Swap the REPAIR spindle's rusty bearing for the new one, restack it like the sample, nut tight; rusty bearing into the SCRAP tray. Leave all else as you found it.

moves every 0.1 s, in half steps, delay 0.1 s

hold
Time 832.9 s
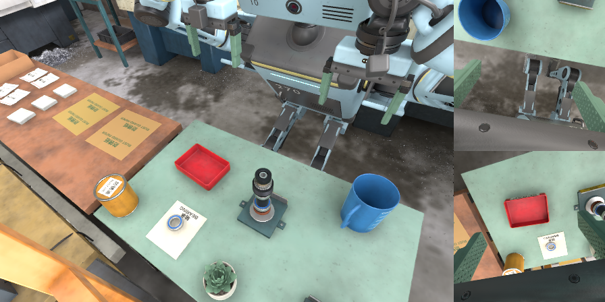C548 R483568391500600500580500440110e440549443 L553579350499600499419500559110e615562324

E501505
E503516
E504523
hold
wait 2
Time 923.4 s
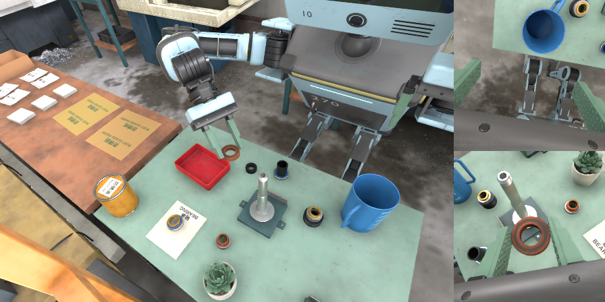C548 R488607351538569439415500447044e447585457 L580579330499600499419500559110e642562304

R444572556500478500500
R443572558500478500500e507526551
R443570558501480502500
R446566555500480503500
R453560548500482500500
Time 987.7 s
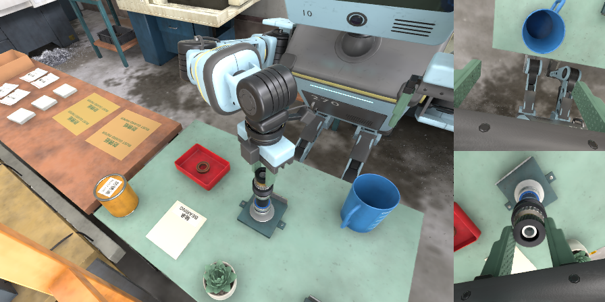C548 R507608333500600500553500415035e472571399 L580579331499600499419500559110e643562304

R500500500500604500500
R500500500500610500500e503482505
R500500500500610500500
R500500500500610500500
R500500500500610500500
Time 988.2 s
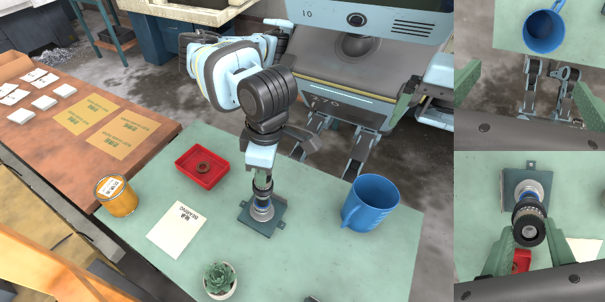C548 R507608333500600500461500408035e473568400 L580579331499600499419500559110e642562304

R500500500500610500500e505480507
R500500500500610500500
R500500500500610500500
R500500500500610500500
R500500500500610500500e507476507
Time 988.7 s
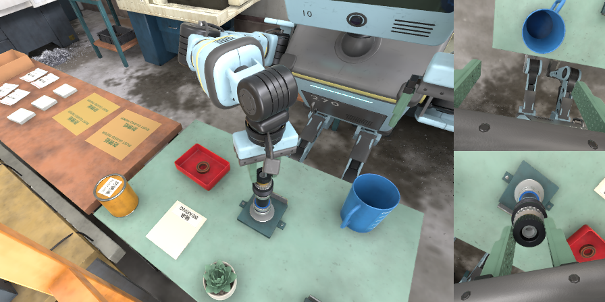C548 R507608333500600500401500486035e474563402 L580579331499600499419500559110e642562304

R500500500500610500500
R500500500500610500500
R500500500500610500500
R500500500498610501500
R500500500498608501500e511474509
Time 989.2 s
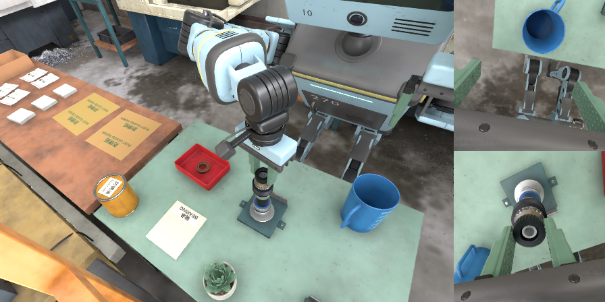C548 R507608333500600500437500578035e476558403 L580579331499600499419500559110e643561304

R500500500500610500500
R500500500500610500500
R500500500498610501500
R500500500498610501500e517472507
R500500500498608501500
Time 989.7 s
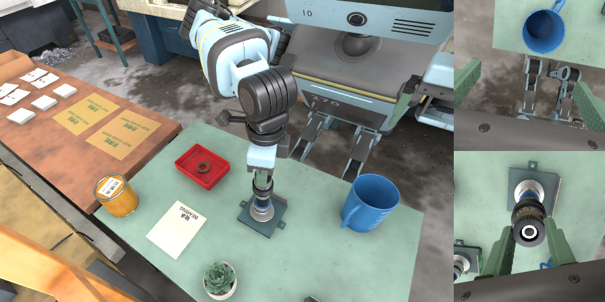C548 R507608333500600500534500594035e479552405 L580579331499600499419500559110e643561304

R500500500498572501500
R500500500498528501500
hold
hold
R500500500498500501510
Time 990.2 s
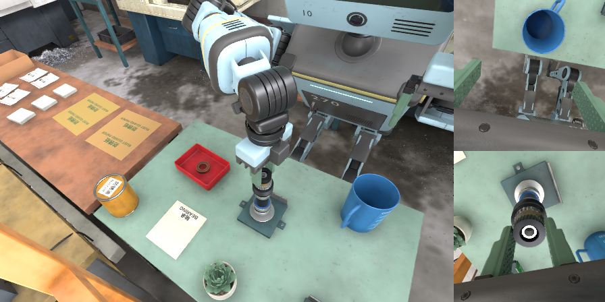C548 R507608333500600500570500571035e482548405 L580579331499600499419500559110e643562304

hold
Re494506499
R498500501500500500500
R500500500500482500500e487520495
R502500499500436500500e466556487
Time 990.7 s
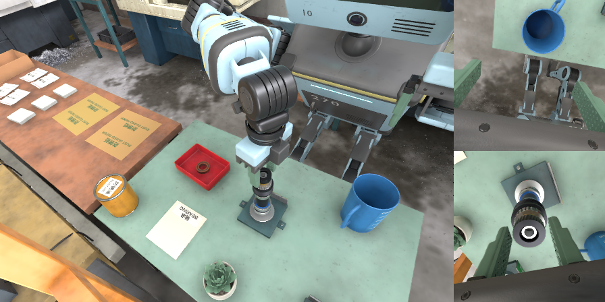C548 R507608334500600500569500572045e481549405 L580579331499600499419500559110e643561304

R499500498500396500500
R496502501500382500500
R500500500500382500500
R501500502501382502500
R500500500500380500500
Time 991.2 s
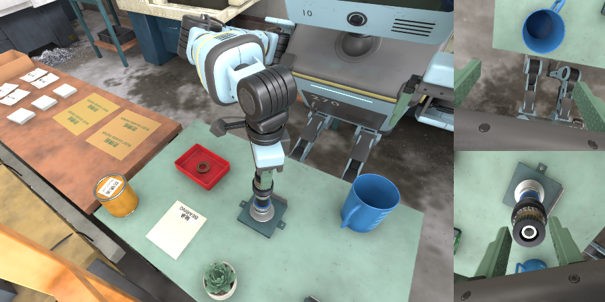C548 R507608333500600500480500598045e475560403 L580579331499600499419500559110e643561304

R500500500500380500500
R500500500500384500500
R500500500500390500500e498512494
R500500500500392500500
R500500500500388500500e499508496
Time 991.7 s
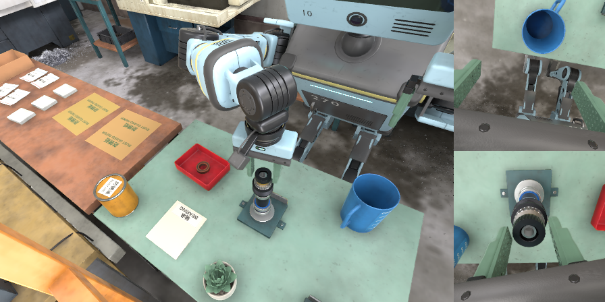C548 R507608334500600500404500529045e473565401 L580579331499600499419500559110e643562304

R500500500500384500500
R500500500500382500500
R500502500500380500500
R500500500500380500500
R500500500500380500500e499510496
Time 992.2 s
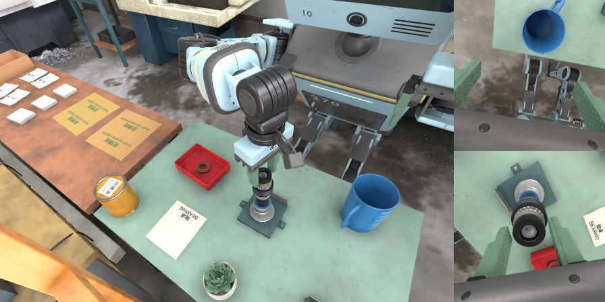C548 R507608334500600500431500428045e472570400 L580579331499600499419500559110e642562304

R500500500500380500500
R500500500500380500500
R500502500500382500500
R500500500498386501500e499506498
R500500500500414500500e503490500
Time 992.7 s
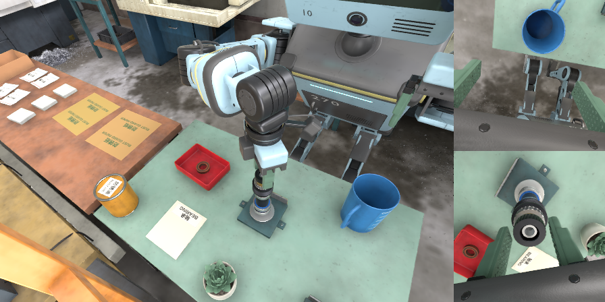C548 R507608333500600500534500406045e472573398 L580579331499600499419500559110e643561304

R500498500500448500460
R500500500500476500460e501492502
R500498500500492500460
R500500500500500500465
R500500500500508500500
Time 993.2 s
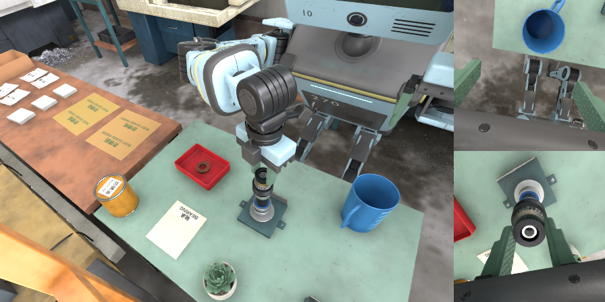C548 R507608333500600500564500424035e472572399 L580579331499600499419500559110e643561304

R500500500500548500500
R500500500500590500500
R500500500500608500500e503480505
R500500500500610500500
R500500500500612500500
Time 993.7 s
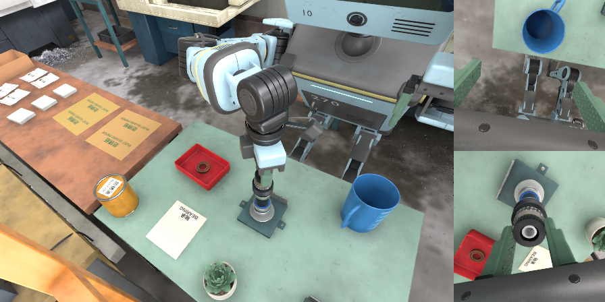C548 R507608333500600500505500400035e472570400 L580579331499600499419500559110e643561304

R500500500500614500500
R500500500500612500500
R500500500500612500500e505480507
R500500500500612500500
R500500500500612500500
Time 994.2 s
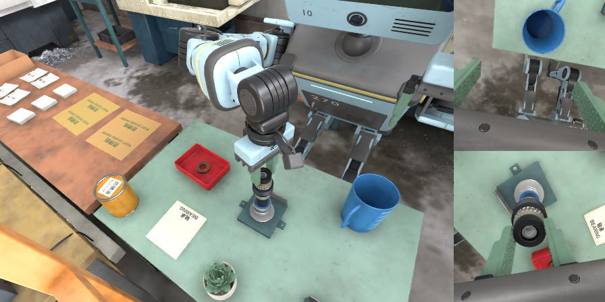C548 R507608333500600500416500446035e473565401 L580579331499600499419500559110e643562304

R500500500500612500500
R500500500500612500500e506480508
R500500500500614500500
R500500500500612500500
R500500500498612501500e509474509
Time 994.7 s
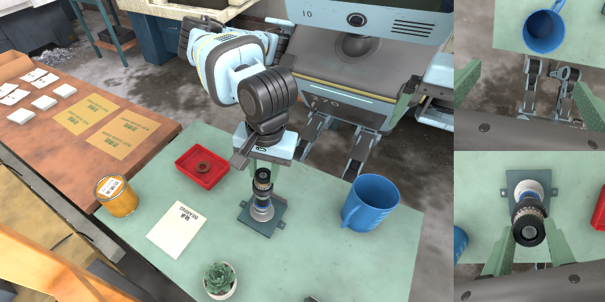C548 R507608333500600500412500547035e475560402 L580579331499600499419500559110e642562304

R500500500498612501500
R500500500500612500500
R500500500500612500500
R500500500498612501500e512474511
R500500500500612500500
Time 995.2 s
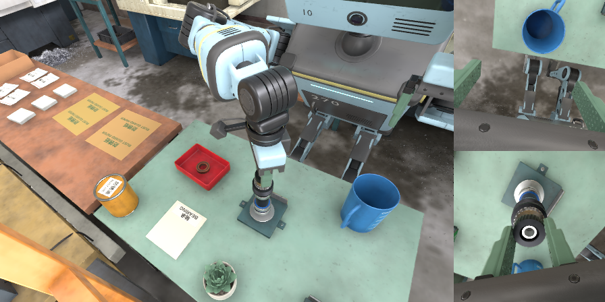C548 R507608333500600500496500600035e477554404 L580579331499600499419500559110e643561304

R500500500500612500500
R500500500498606501500
R500500500498566501500
R500500500498524501500
hold
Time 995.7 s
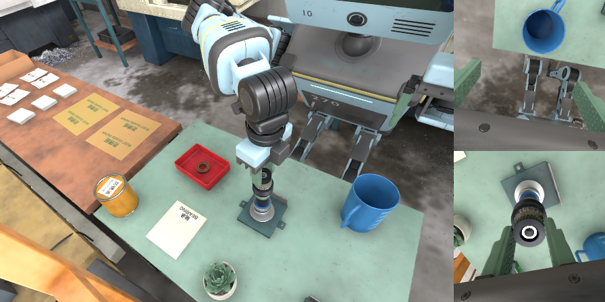C548 R507608333500600500570500571035e481549405 L580579331499600499419500559110e643562304

hold
R500500500498500501510
hold
hold
hold
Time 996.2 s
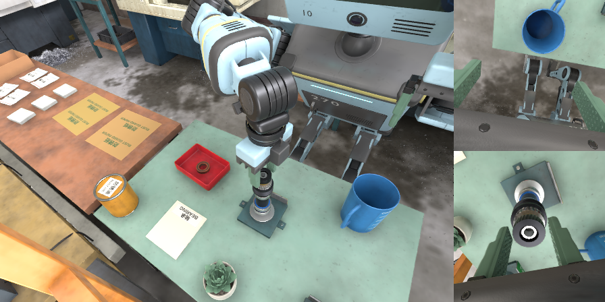C548 R507608333500600500571500571045e481549405 L580579331499600499419500559110e643562304

R500500500500492500500e492512499
R500500500500452500500e469550488
R500502500502410499500e462566485
R497502500500392500500
R500500500500388500500
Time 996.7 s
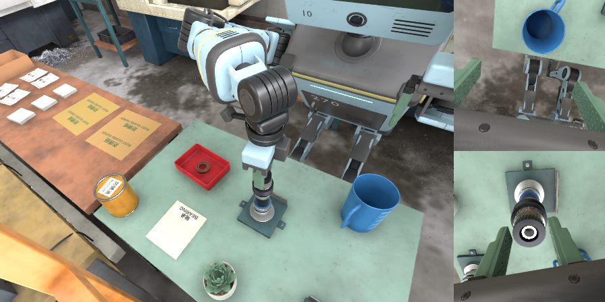C548 R507608333500600500533500594045e476557403 L580579331499600499419500559110e643562304

R501498502500388500500
R500500500500388500500
R500500500500388500500
R500500500500388500500
R500500500500390500500
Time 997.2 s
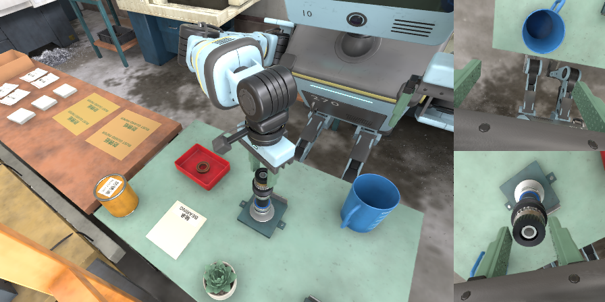C548 R507608334500600500434500575045e473564402 L580579331499600499419500559110e642562304

R500500500500392500500e497508500
R500500500500390500500
R500500500498388501500e497506500
R500500500500388500500
R500500500501388502500
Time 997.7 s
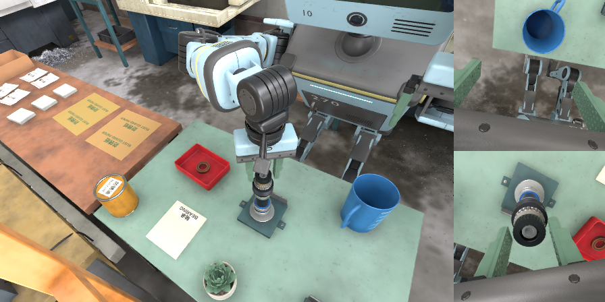C548 R507608334500600500402500482045e473567401 L580579331499600499419500559110e643561304

R500502500500386500500
R500500500500386500500
R500500500500388500500
R500500500500388500500e501508494
R500500500500388500500
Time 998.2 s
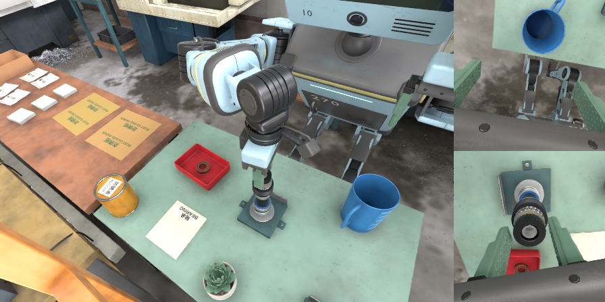C548 R507608334500600500467500406045e472572399 L580579331499600499419500559110e643561304

R500500500500388500500
R500500500500388500500
R500500500500392500500e500506497
R500500500500416500500e501494502
R500500500500446500460e502484503
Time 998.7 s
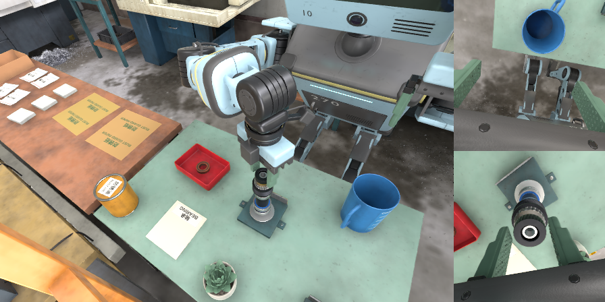C548 R507608334500600500563500422045e472574398 L580579331499600499419500559110e643561304

R500500500500474500460
R500500500500492500460
R500500500500498500490
R500500500500506500490
R500500500500544500490
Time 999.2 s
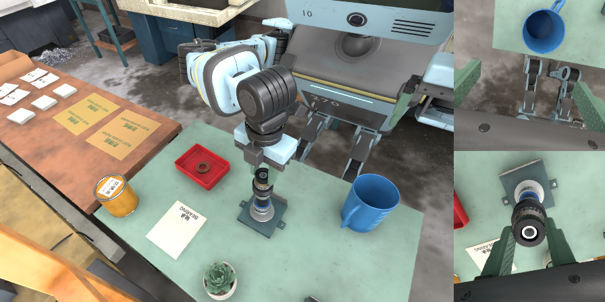C548 R507608333500600500575500434035e472573399 L580579331499600499419500559110e642562304

R500500500500588500500
R500500500500610500500e502482506
R498500501500616500500
R498500501500616500500
R500500500500616500500
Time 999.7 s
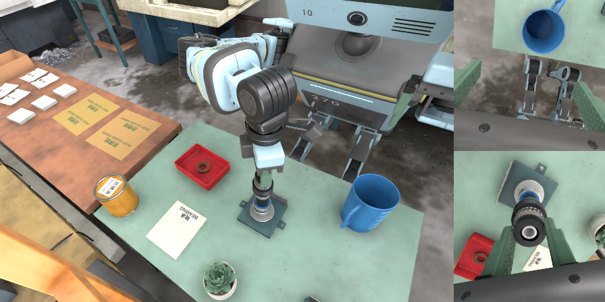C548 R507608333500600500499500400035e472570400 L580579331499600499419500559110e643561304

R500500500500616500500e505478507
R500500500500616500500
R498500501500616500500
R500500500500616500500
R500500500500616500500
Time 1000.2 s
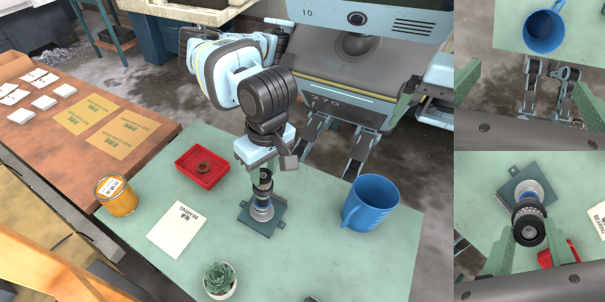C548 R507608333500600500411500454035e473565401 L580579331499600499419500559110e643561304

R500500500500616500500e507478507
R500500500500616500500
R500500500500618500500
R500500500500616500500
R500500500500616500500e510474507
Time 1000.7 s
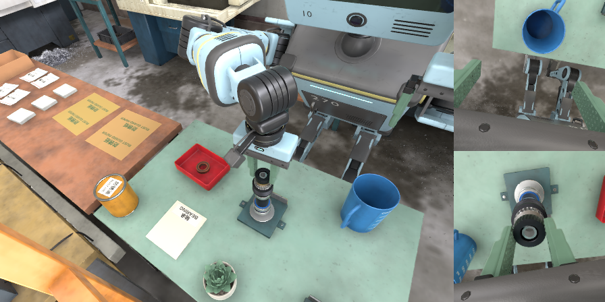C548 R507608333500600500418500558035e475560403 L580579331499600499419500559110e642562304

R500500500500616500500
R500502500500616500500
R500502500498616501500
R500502500498616501500e516472508
R500502500500616500500
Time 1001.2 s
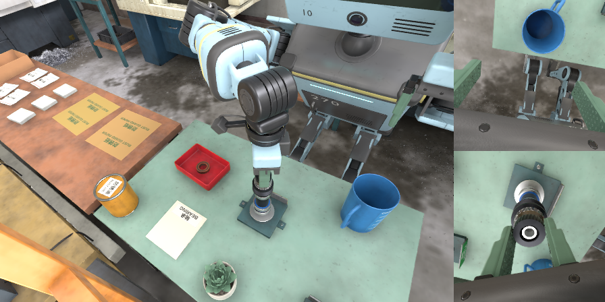C548 R507608333500600500513500599035e478554404 L580579331499600499419500559110e643561304

R500502500498610501500
R500502500498572501500
R500502500500528500500
hold
hold
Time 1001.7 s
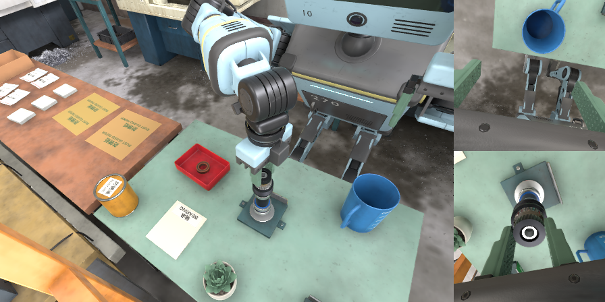C548 R507608333500600500571500571035e481549405 L580579331499600499419500559110e643562304

R500502500498500501510
hold
hold
hold
R500498500500478500500e489516495
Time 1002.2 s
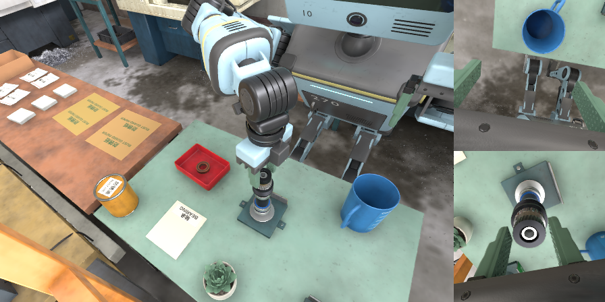C548 R507609333500600500571500571045e481549405 L580579331499600499419500559110e642562304

R500498500502434499500e466554487
R500500500502402499500e461570483
R497502500500392500500
R500500500500392500500
R500498500500390500500
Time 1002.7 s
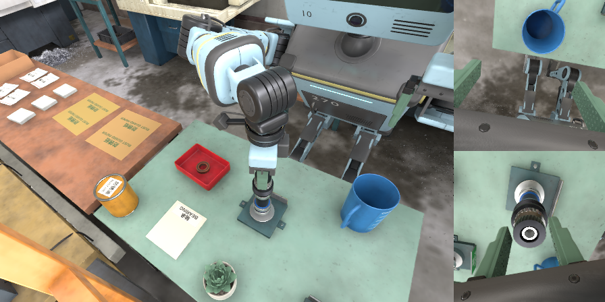C548 R507608333500600500506500600045e475560403 L580579330499600499419500559110e642562304

R500500500500390500500
R500502500500390500500
R500502500500390500500
R500500500500392500500
R500500500500394500500e500500500
